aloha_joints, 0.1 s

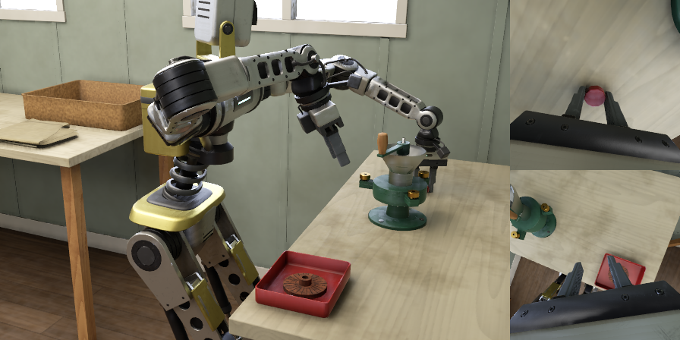R joints 129 55 -104 130 101 -72 -135, 379 -141 1064, 36 21 -91, 50 -86 0, 46. L joints 94 54 -118 69 102 -68 125, 504 419 816, 0 0 -100, -91 -40 0, 35. Torso joints 375. Base. Camera 637 -1287 1425, -34 88 -32, 93 36 0
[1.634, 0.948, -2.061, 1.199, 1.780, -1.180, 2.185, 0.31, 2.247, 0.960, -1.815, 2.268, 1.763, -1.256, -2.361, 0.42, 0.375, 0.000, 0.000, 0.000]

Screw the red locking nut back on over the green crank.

[1.643, 0.952, -2.060, 1.205, 1.778, -1.189, 2.188, 0.20, 2.247, 0.961, -1.815, 2.269, 1.763, -1.256, -2.361, 0.42, 0.375, 0.000, 0.000, 0.000]
